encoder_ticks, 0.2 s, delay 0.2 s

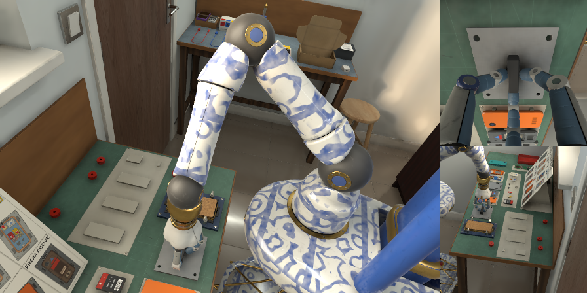R joints 10 48 48 129 -69 36 -69, 353 181 22, -1 0 -100, -94 33 1, 27, tips 0 -18 147, 16 9 147, -24 14 147. Torso joints 543. Base. Camera 213 526 737, 18 -72 -66, -93 -35 13
2165,2597,2597,3517,1260,2463,1262,27,0,-18,147,16,9,147,-24,14,147,543,0,0,2048

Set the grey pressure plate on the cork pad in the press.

2165,2597,2596,3517,1260,2463,1262,6,0,-5,142,1,0,140,-10,6,141,543,0,0,2048
